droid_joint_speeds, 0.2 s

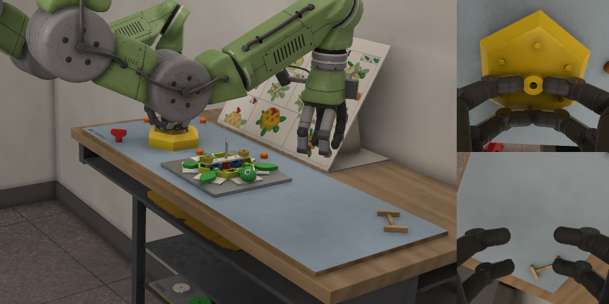R joints 7 -9 62 65 105 165 65, 495 -250 129, 0 0 -100, 84 54 0, 40, tips 19 -28 131, 18 28 131, -18 28 131, -18 -28 131. L joints 5 -19 61 64 131 133 -141, 469 230 41, 0 0 -100, 5 -100 0, 14, tips 18 15 130, 18 -15 130, -18 -6 126, -18 7 126. Torso joints 721. Base. Camera -344 -1142 522, 55 77 -31, 82 -57 5

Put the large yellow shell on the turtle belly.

[0.00, 0.00, 0.00, 0.00, 0.00, 0.00, 0.00, 0.68, 0.000, 0.000, 0.000, 0.000, 0.000, 0.000, 0.000, 0.000, 0.000, 0.000, 0.000, 0.000, 0.00, 0.00, 0.00, 0.00, 0.00, 0.00, 0.00, 1.00, 0.000, 0.000, 0.000, 0.000, 0.000, 0.000, 0.000, 0.000, 0.000, 0.000, 0.000, 0.000, 0.000, 0.000, 0.000, 0.00]
